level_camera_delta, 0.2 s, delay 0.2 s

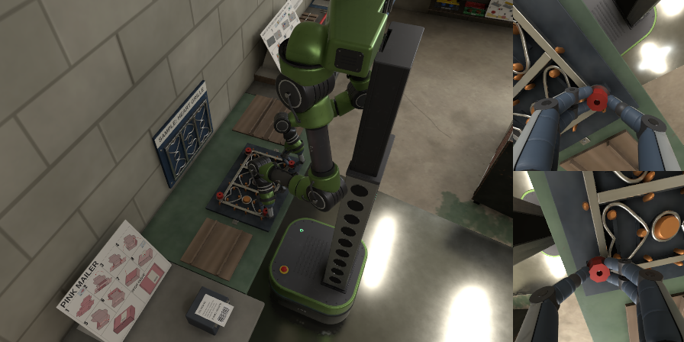R 114 1363 1199, -6 100 3, -86 -7 51, 18, tips 0 -19 144, 12 17 146, -12 17 146. L -9 1364 931, -2 100 7, 35 7 -93, 18, tips 0 18 144, 12 -17 146, -12 -17 146. Base. Camera 2211, -3 76 65, 100 4 0

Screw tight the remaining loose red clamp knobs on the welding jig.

R500500498499605500485t500526487i500476489m500480491 L499499500500616500485t500481492i500515494m500513495 B500500500
